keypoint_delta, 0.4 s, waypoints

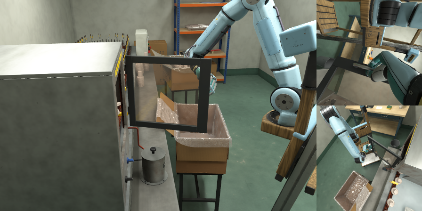R 190 428 1057, -40 56 -72, 88 0 -48, 0, tips 13 45 122, 19 52 125, 4 50 123, -12 48 121, -27 51 109. Camera 1574, -1 41 91, 100 2 0

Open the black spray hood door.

R490505606521493483523493488t506529483i500482491m500495498r499501501l501498499
